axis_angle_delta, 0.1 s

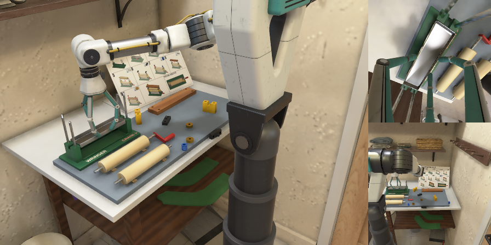R 589 12 95, -3 -1 -100, -100 -1 3, 61, tips 0 -45 199, 27 18 198, -27 18 199. Base. Camera -306 624 706, 56 -67 -49, -77 -63 -3

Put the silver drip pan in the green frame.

position: 0.0 0.0 -2.9; rotation: 0.03 0.99 0.15 0.1; gripper: 4.5; thumb: 0.0 2.4 -0.3; index: -0.3 -1.6 -0.3; middle: 0.3 -1.6 -0.3
base: 0.0 0.0 0.0
